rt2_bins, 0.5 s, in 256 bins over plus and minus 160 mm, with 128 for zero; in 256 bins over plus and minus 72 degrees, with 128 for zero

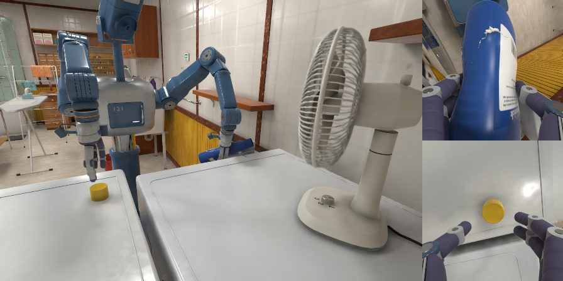R 623 -151 220, 0 0 -100, -98 21 0, 64, tips 0 -41 145, 12 41 146, -12 40 147. L 405 391 101, -45 8 -89, -82 36 45, 57, tips 0 40 145, 12 -36 146, -12 -31 146. Camera 1305 -132 518, -84 44 -32, 45 89 2

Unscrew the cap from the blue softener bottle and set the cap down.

0 129 127 128 128 128 128 124 128 128 128 128 128 128 128 128 128 128 128 127 127 129 128 170 128 128 128 128 128 128 128 128 128
